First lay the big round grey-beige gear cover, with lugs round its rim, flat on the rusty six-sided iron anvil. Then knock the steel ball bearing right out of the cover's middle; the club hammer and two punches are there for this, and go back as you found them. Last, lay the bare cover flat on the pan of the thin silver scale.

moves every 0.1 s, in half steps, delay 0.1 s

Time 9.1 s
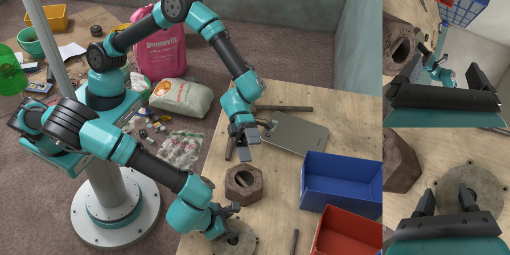C549 R520749369568571517526499403053 L535710411516513402514402489094

R499482502 L500500500498502499460
R500464504508500501500 L502500501499500502460
R500450504510504495500 L500500500499500502460
R500446506518506492500 L499500502500500500460
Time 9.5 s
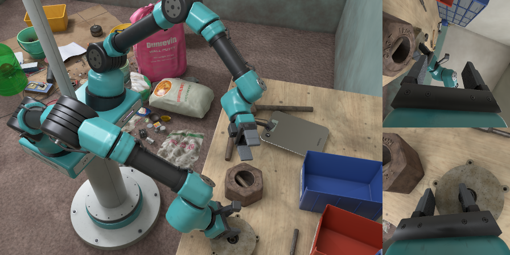C549 R520745369568571520526502403053 L536710411515512402514402490071

R499444508527508491500
R502448507531510490500
R501450509532510488500
R501450509533510487500
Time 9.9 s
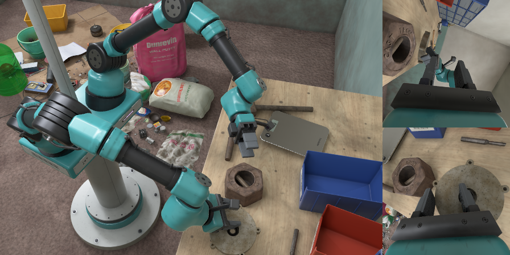C549 R520734371573562527520519404053 L536710411515512402514402490035

R501450509534510489500
R501450509534510489500
R499450508534510489500
R499452508535512487500
